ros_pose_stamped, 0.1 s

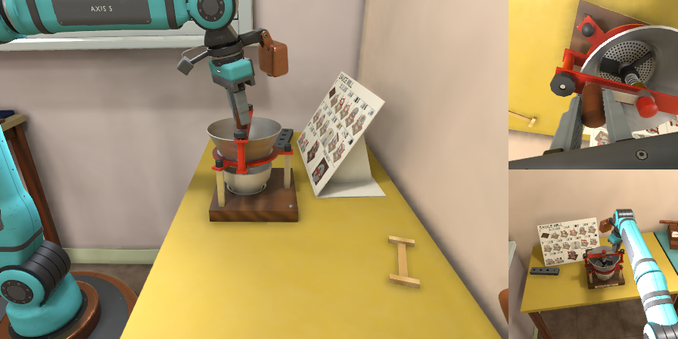R 383 -477 242, 18 -10 -98, 48 88 0, 23. Base. Camera -187 -900 455, 74 51 -43, 56 -83 -2
pose: {position: {x: 0.3829, y: -0.4766, z: 0.2422}, orientation: {x: 0.245, y: 0.964, z: -0.027, w: 0.098}}
gripper: {position: 0.0233}
base: {forward: 0.0000, left: 0.0000, turn_left: 0.000}

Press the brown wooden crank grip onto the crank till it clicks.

pose: {position: {x: 0.3832, y: -0.4760, z: 0.2271}, orientation: {x: 0.245, y: 0.964, z: -0.026, w: 0.098}}
gripper: {position: 0.0006}
base: {forward: 0.0000, left: -0.0001, turn_left: 0.000}
